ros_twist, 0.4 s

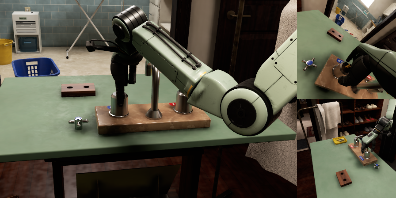R 698 91 896, -1 0 -100, 89 -46 -1, 43, tips 20 13 149, 20 99 150, 8 53 87, -13 49 78. Base. Camera -119 558 1278, 76 -53 -39, -56 -83 4

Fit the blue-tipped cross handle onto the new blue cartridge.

twist: {linear: {x: 0.004, y: 0.017, z: 0.119}, angular: {x: -0.01, y: 0.01, z: 0.12}}
gripper: {position: 0.029}
thumb: {thumb_x: 0.000, thumb_y: 0.030, thumb_z: 0.000}
index: {index_x: 0.000, index_y: -0.025, index_z: 0.000}
middle: {middle_x: 0.000, middle_y: 0.000, middle_z: 0.000}
ring: {ring_x: 0.000, ring_y: -0.001, ring_z: 0.003}
cmd_vel: {linear: {x: 0.000, y: 0.000}, angular: {z: 0.000}}
